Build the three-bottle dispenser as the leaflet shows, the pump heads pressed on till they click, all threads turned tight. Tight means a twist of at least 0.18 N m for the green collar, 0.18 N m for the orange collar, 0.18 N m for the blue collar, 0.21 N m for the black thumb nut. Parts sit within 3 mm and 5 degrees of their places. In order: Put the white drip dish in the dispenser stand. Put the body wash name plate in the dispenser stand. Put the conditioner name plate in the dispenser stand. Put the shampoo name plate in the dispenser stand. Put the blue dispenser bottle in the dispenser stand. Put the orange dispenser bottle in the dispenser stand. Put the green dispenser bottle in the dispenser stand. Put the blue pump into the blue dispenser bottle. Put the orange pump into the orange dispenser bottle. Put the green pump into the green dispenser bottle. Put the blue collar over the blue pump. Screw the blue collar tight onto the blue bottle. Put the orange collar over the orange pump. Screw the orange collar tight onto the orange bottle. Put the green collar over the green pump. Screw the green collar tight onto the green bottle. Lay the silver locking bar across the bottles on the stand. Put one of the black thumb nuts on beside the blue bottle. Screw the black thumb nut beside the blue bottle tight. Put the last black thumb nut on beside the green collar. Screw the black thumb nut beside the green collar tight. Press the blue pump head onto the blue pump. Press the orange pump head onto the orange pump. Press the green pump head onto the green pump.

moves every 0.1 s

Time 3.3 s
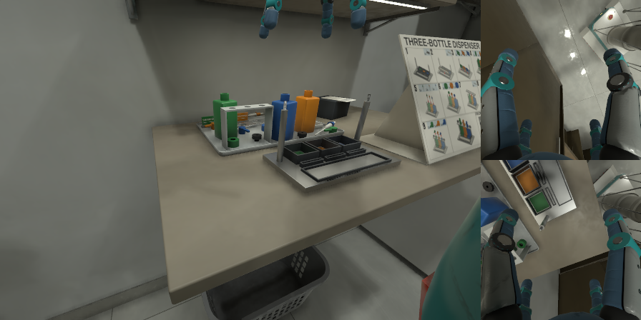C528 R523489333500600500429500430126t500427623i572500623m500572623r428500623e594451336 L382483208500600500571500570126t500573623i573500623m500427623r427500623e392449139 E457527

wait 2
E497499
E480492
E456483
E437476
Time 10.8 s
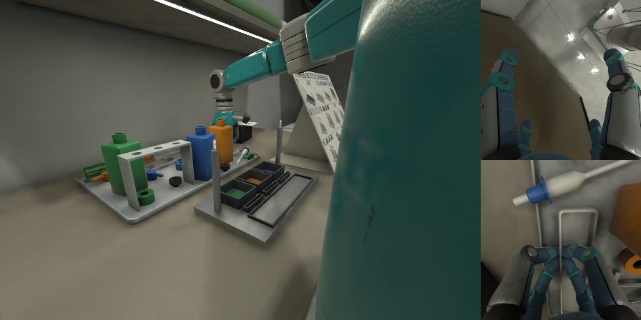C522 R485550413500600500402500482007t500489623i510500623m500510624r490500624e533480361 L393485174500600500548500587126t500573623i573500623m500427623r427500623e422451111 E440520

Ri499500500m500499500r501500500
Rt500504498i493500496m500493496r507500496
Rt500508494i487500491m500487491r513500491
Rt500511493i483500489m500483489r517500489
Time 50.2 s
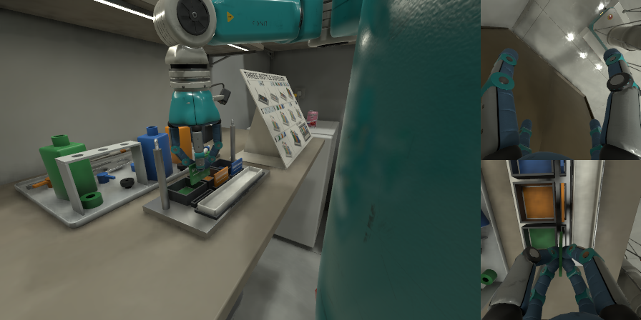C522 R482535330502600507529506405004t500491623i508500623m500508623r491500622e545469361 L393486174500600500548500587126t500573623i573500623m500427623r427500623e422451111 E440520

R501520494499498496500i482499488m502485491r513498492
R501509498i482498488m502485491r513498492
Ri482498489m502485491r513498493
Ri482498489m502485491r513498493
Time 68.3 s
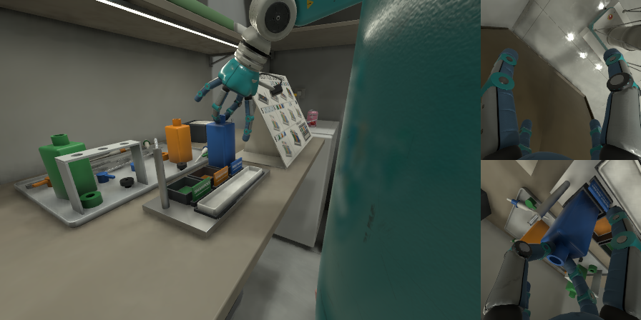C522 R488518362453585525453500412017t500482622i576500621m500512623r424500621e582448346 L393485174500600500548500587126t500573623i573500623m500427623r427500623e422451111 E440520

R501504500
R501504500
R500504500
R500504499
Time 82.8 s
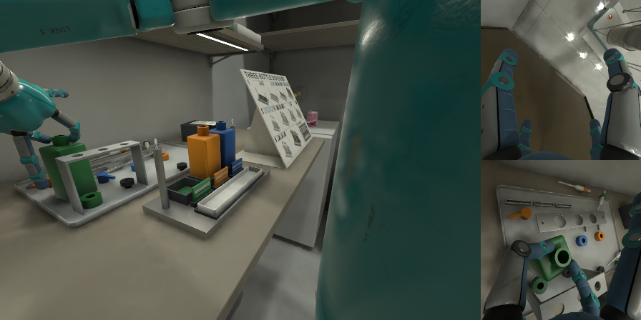C522 R414523336481570569596500527025t500480623i596500608m500519623r404500609e486469335 L393486174500600500548500587126t500573623i573500623m500427623r427500623e422451111 E440520

Rt500505500m500494500
Rt500505500m500495500
Rt500503498m500495497
Rt500510494i497500503m500485491r503500503
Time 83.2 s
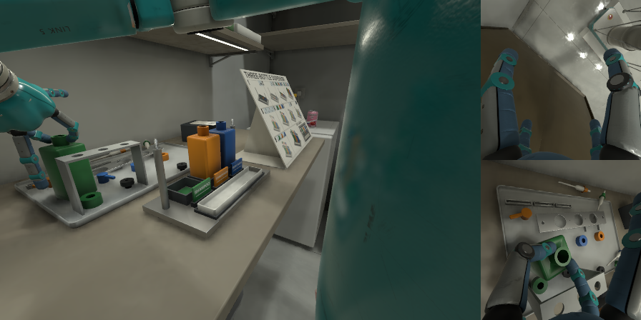C522 R414523336481570569596500527021t500483623i596500608m500516623r404500609e486469336 L393486174500600500548500587126t500573623i573500623m500427623r427500623e422451111 E440520

Rt500516491i495500504m500476485r505500504
Rt500517490i495500504m500476485r505500504
Ri495500504r505500504
Rt500517490i495500504r505500504
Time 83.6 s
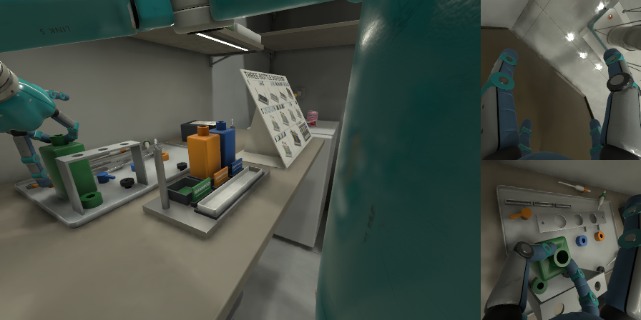C522 R414523336481570569596500527018t500484622i591500613m500515622r409500613e486469336 L393486174500600500548500587126t500573623i573500623m500427623r427500623e422451111 E440520

R501497499i495500504r506500504
R501489498501497500500t500517491i494500504r506500504
R502477497503493500500i494500504r506500504
R504465496506488500500i494500504r506500503
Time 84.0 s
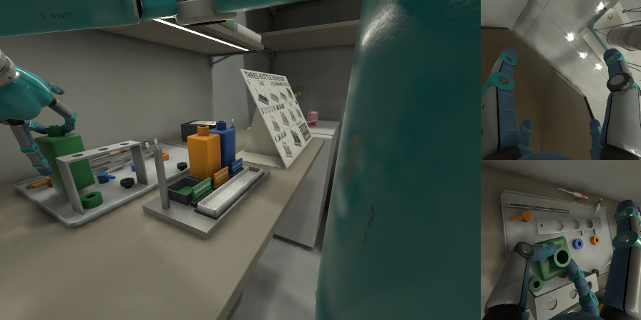C522 R414517335476568569594499534018t500484622i584500618m500515622r416500618e487466336 L393486174500600500548500587126t500573623i573500623m500427623r427500623e422451111 E440520

R508457495508482500500i494500503r506500503
R516452499511476499500i496500502r505500503
R525453503512473498500r505500503
R537463504508472495500i497500501
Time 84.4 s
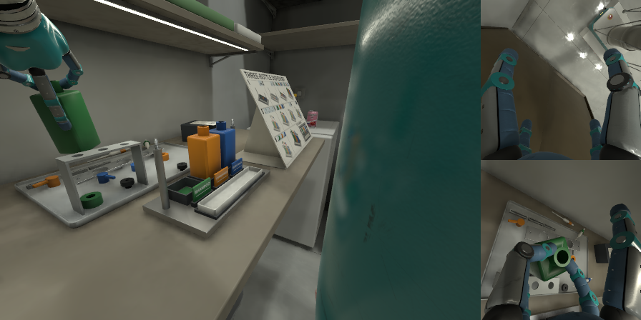C522 R422498335452558566576490565018t500484623i579500620m500515622r422500621e500453345 L393486174500600500548500587126t500573623i573500623m500427623r427500623e422451111 E440520

R547475502503473493500
R553487500499475492500
R555497498495477492500i498500501e577492518
R555506498493478493500e579498510
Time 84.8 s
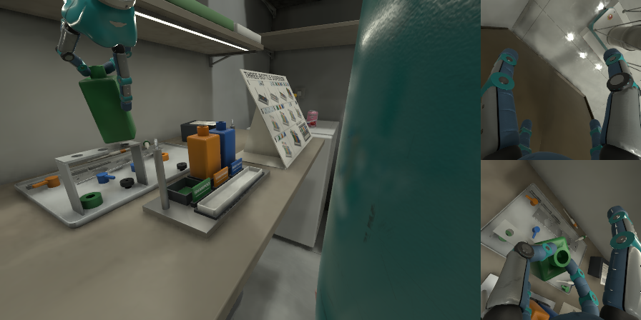C522 R444494335438565543545485588018t500484623i576500621m500515622r424500622e530447355 L393486174500600500548500587126t500573623i573500623m500427623r427500623e422451111 E440520

R554512498492478494500e582504503
R552519500492478496500e582509495
R549524501492478498500
R543527500492479500500
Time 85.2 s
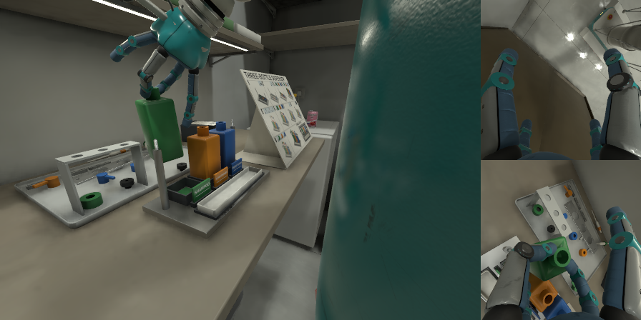C522 R466504335432572513514495599018t500484623i575500622m500515622r424500622e565450354 L393486174500600500548500587126t500573623i573500623m500427623r427500623e422451111 E440520

R536527499493480501500
R523523499495485501500
R511519501497492501500
R503511500
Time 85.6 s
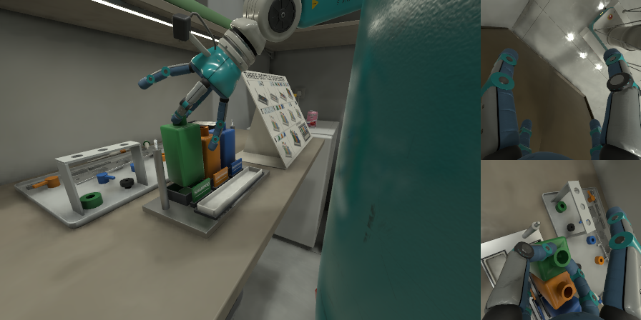C522 R474513335430571496496502600018t500484623i575500622m500515622r424500622e580452349 L393486174500600500548500587126t500573623i573500623m500427623r427500623e422451111 E440520

R501503500500499500500
hold
hold
hold
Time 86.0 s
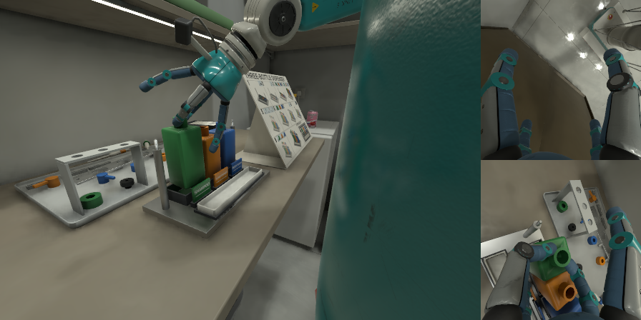C522 R474514335430571495495502600018t500484623i575500622m500515622r424500622e580452349 L393486174500600500548500587126t500573623i573500623m500427623r427500623e422451111 E440520

hold
R499499500
R499499500
Rt500517490m500478487r500500499
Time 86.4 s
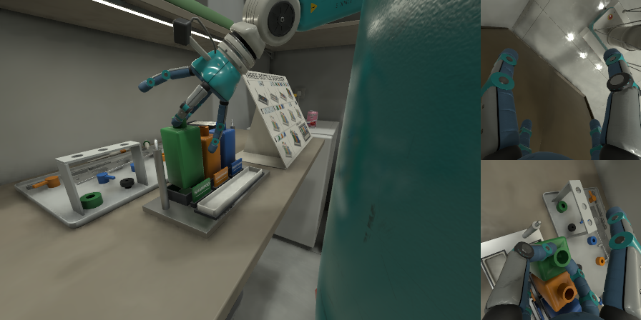C522 R474514335430571495495502600018t500484622i575500622m500515622r424500622e579453349 L393486174500600500548500587126t500573623i573500623m500427623r427500623e422451111 E440520

hold
hold
R500499499500498500500
R500500500500495500500
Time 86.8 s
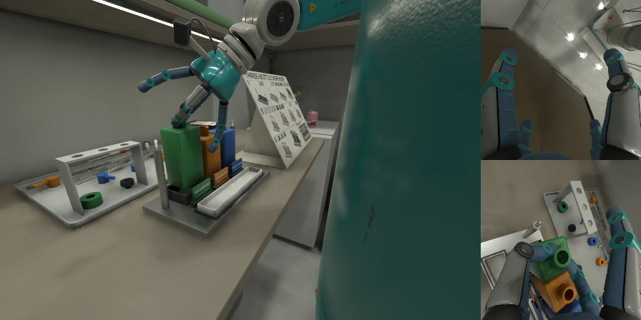C522 R474514334430571494493502600018t500484622i575500622m500515622r424500621e579453349 L393486174500600500548500587126t500573623i573500623m500427623r427500623e422451111 E440520

R500500500499494500500
R500500499499494500500
R500500499499494500500
R499500500499493500500
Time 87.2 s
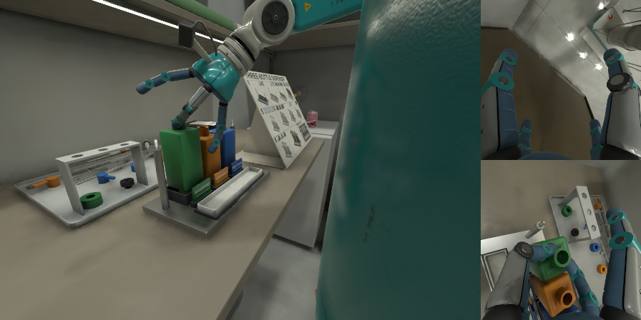C522 R473515334431571486484503599018t500484622i575500622m500515622r424500621e579453350 L393486174500600500548500587126t500573623i573500623m500427623r427500623e422451111 E440520

R499501500500495501500
R500503500
R501504499500499500500
R501503499
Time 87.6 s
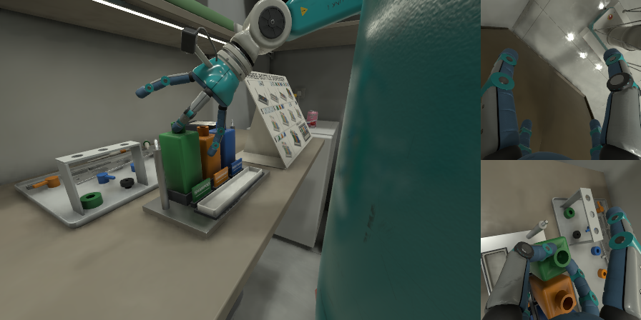C522 R473516334431570484480503598018t500484622i575500622m500515622r424500621e578453350 L393486174500600500548500587126t500573623i573500623m500427623r427500623e422451111 E440520

R501503500
R500504500
R500504500
R501504500
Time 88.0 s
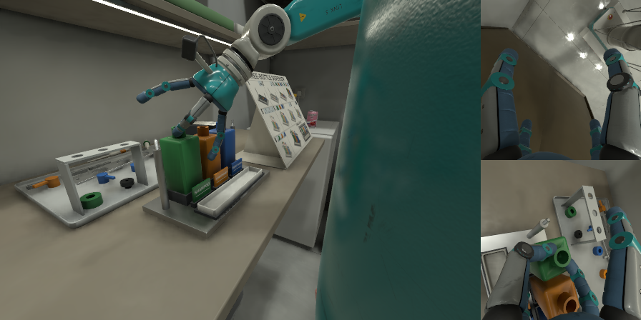C522 R473518334431570484480503598018t500484622i575500622m500515622r424500621e577453351 L393486174500600500548500587126t500573623i573500623m500427623r427500623e422451111 E440520

R501503500
R501503499
R500504500
R500504500
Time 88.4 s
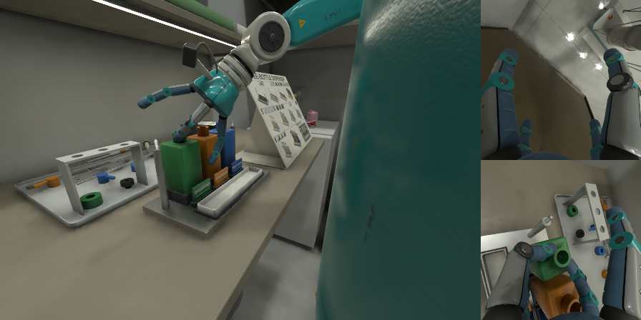C522 R473521334431570484480503598018t500484622i575500622m500515622r424500621e577454351 L393486174500600500548500587126t500573623i573500623m500427623r427500623e422451111 E440520

R501502500
R501500500
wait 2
Rt500513493m500483491
Rt500505498m500494497
Rt500499500m500501500
Rt500498500m500502500
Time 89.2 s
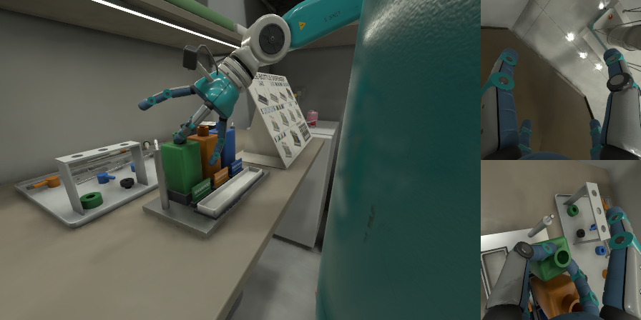C522 R473521334431570484480503598021t500482623i575500622m500516622r424500621e576454351 L393486174500600500548500587126t500573623i573500623m500427623r427500623e422451111 E440520

Rt500497500m500503500
Rt500496500m500504500
Rt500495500i510500495m500505500r491500495
Rt500497500i512500494r489500494
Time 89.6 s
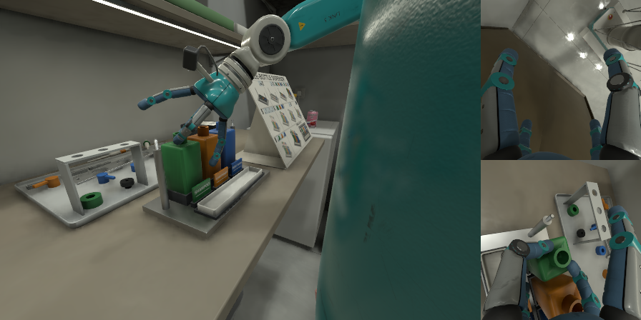C522 R473521334431570484480503598030t500478623i580500620m500521622r421500619e576454351 L393486174500600500548500587126t500573623i573500623m500427623r427500623e422451111 E440520

Ri512500493m500503500r485500491
Ri510500493m500502501
Rr493500495
Ri508500494r495500496
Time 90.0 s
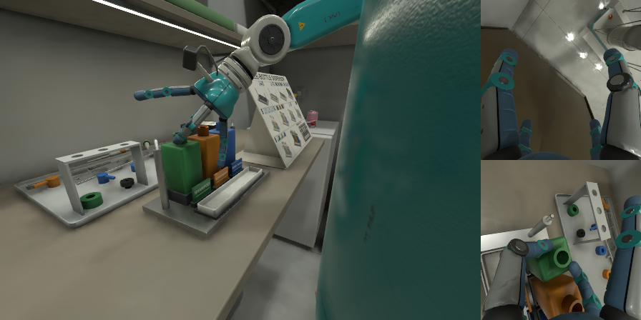C522 R473521334431570484480503598033t500477623i591500613m500523623r408500612e576454351 L393486174500600500548500587126t500573623i573500623m500427623r427500623e422451111 E440520

R500498499t500499500r496500497
R500494499
R501490499i502500498r498500498
R501489500r498500499
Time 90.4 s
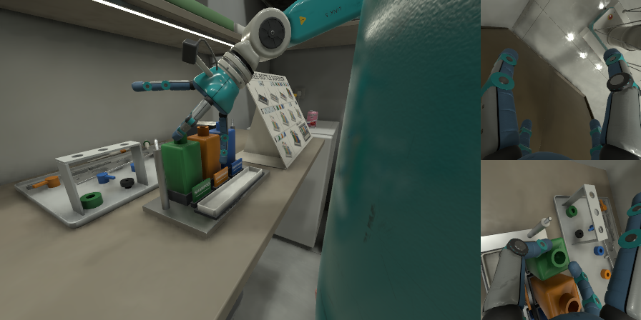C522 R473519334431570484480503598034t500476623i596500609m500523623r405500609e577454351 L393486174500600500548500587126t500573623i573500623m500427623r427500623e422451111 E440520

R501490500
R500493500
hold
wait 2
Rt500498501i499500501m500503501r501500501
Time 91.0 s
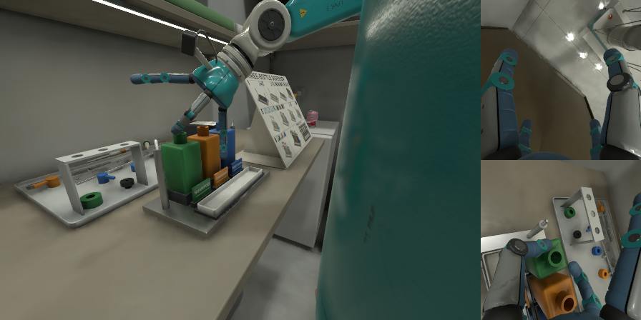C522 R473517334431571484480503598034t500476623i596500608m500523623r403500608e578453350 L393486174500600500548500587126t500573623i573500623m500427623r427500623e422451111 E440520

Rt500486504i494500505m500514503r507500505
Rt500471505i485500511m500532504r515500511
Rt500460501i480500513m500542500r520500513
Rt500464496i482500510m500537496r518500510
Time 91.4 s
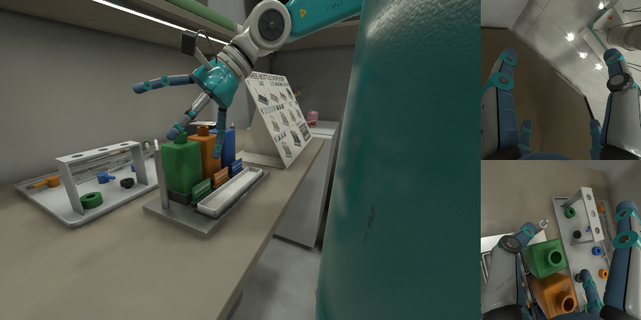C522 R473517334431570484480503598100t500443627i581500619m500557627r418500619e578453350 L393486174500600500548500587126t500573623i573500623m500427623r427500623e422451111 E440520

Ri488500506m500523495
Rt500490497
hold
hold
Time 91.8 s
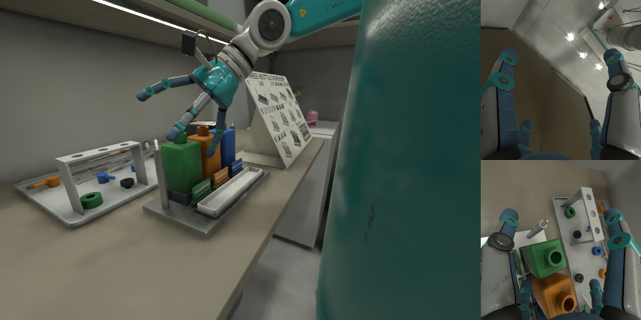C522 R473517334431570484480503598126t500427623i573500623m500572623r427500623e578453350 L393486174500600500548500587126t500573623i573500623m500427623r427500623e422451111 E440520

R503492499501500496500t500502500i498500500m500499500r502500500
R506486499502500491500t500511500i490500500m500490500r511500500
R512482498503501484500t500512500i488500500m500488500r512500500
R519481498504501477500t500511500i489500500m500489500r511500500
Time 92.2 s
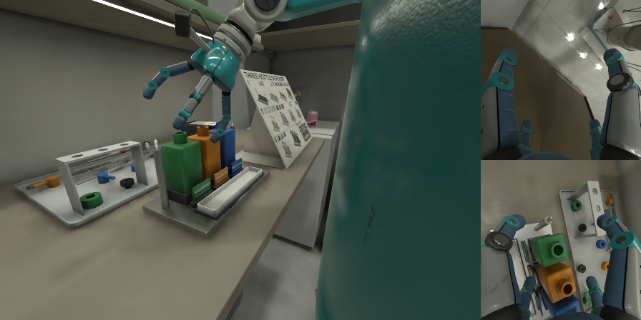C522 R477512334445582488482502598111t500438624i563500624m500562624r438500623e578452350 L393486174500600500548500587126t500573623i573500623m500427623r427500623e422451111 E440520

R526481497505501473500t500507500i489500500m500490500r511500500
R531482496505500471500t500506500i489500500m500489500r511500500
R533484496505500471500t500505500i489500500m500489500r511500500
R531487497505501474500t500505500i489500500m500489500r511500500
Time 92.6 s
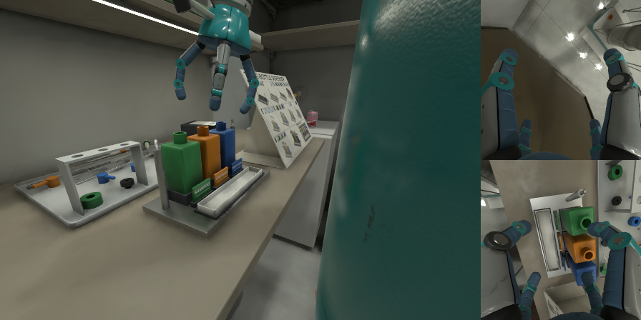C522 R491505333483598496483501598092t500445624i550500623m500550624r450500623e573450352 L393486174500600500548500587126t500573623i573500623m500427623r427500623e422451111 E440520

R524490498504501480500t500506500i489500500m500489500r512500500
R517492498502500485500t500508500i489500500m500489500r512500500
R510495499501500492500t500508500i488500500m500488500r512500500
Rt500509500i488500500m500488500r512500500
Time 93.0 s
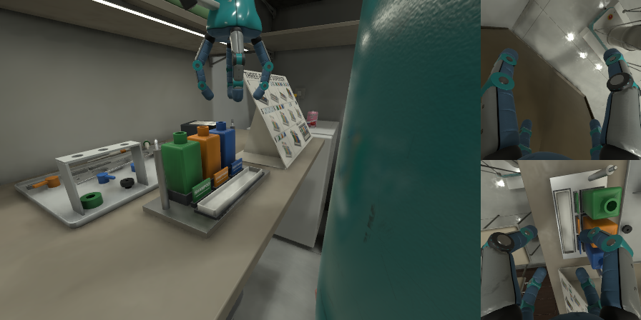C522 R498503333500600500483500599070t500454624i538500624m500538624r463500623e568449353 L393486174500600500548500587126t500573623i573500623m500427623r427500623e422451111 E440520

Rt500508500i488500500m500487500r512500500
Rt500511500i487500500m500487500r513500500
Rt500512500i492500500m500494500r506500500
Rt500513499i494500499m500493499r506500499
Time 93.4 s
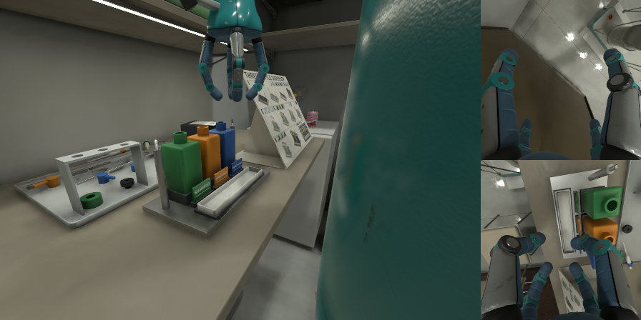C522 R498503333500600500483500599045t500467624i525500624m500526624r475500624e568449353 L393486174500600500548500587126t500573623i573500623m500427623r427500623e422451111 E440520

Rt500513499i496500499
R501500499t500505498i491500497m500490497r510500497
Rt500503500i498500500m500498500r502500500
Rt500503499i496500499m500496499r503500499
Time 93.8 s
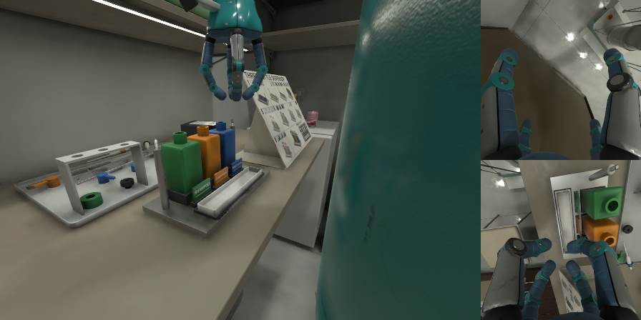C522 R498503333500600500483500599031t500475623i520500622m500520622r481500622e568449353 L393486174500600500548500587126t500573623i573500623m500427623r427500623e422451111 E440520

Rt500510497i489500495m500489495r510500495
Rt500500501i499500500m500500501r500500501
Rt500504498i493500497m500493497r507500497 B500500503
Rt500497502i508500503m500508503r493500503 B499500511
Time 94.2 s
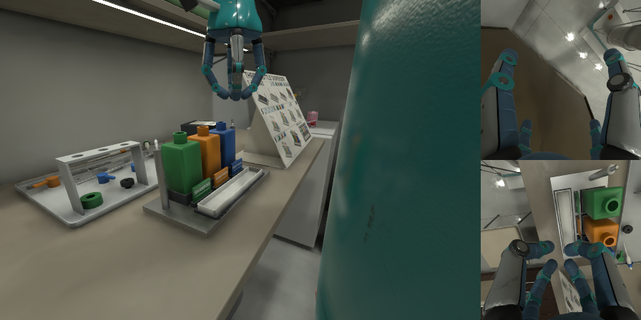C522 R498503333500600500483500599021t500480621i514500620m500514621r485500620e569449353 L393486174500600500548500587126t500573623i573500623m500427623r427500623e422451111 E440520

B498500524
Ri507500503 B498500538
L502498498 B497501548
R498499500 L500499499 B496502558
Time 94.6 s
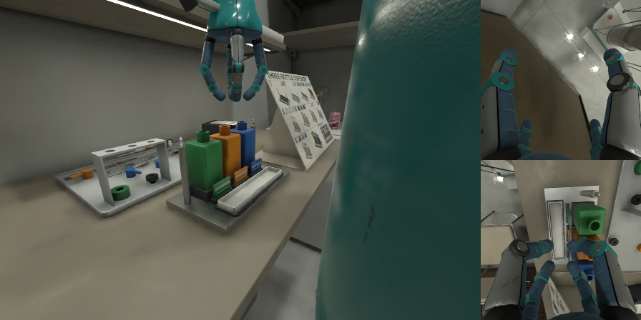C522 R498503333500600500483500599030t500478623i521500623m500521623r479500623e570449352 L393486174500600500548500587126t500573623i573500623m500427623r427500623e419451113 E440520

B496503567
L500499499 B496505574
L500499499 B495507578
B495508581
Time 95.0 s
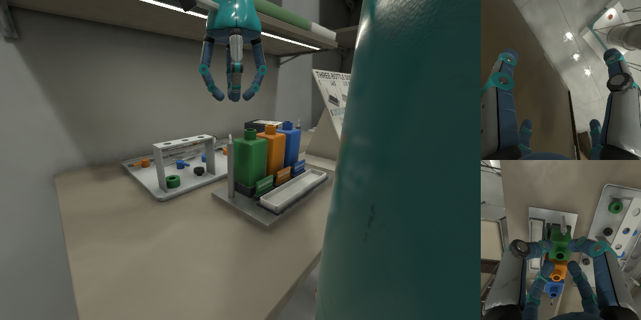C522 R498503333500600500483500599030t500478623i521500623m500522623r479500623e571449352 L393486174500600500548500587126t500573623i573500623m500427623r427500623e419451113 E440520

B495510583
R500499500 B495512581
B496514577
B498516573
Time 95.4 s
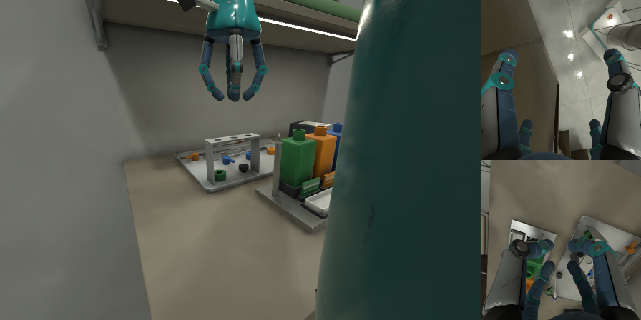C522 R498503333500600500483500599030t500478623i521500623m500522623r479500623e571449352 L393486174500600500548500587126t500573623i573500623m500427623r427500623e419451113 E440520

B499517564
B500519551
R501499500 B501520539
L500499501 B501521524
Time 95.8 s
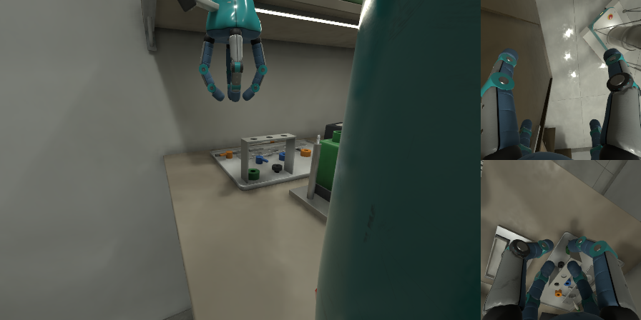C522 R498503333500600500483500599030t500478623i521500623m500522623r479500623e569449353 L393486174500600500548500587126t500573623i573500623m500427623r427500623e421451111 E440520

hold
R502499500
L502498499
hold
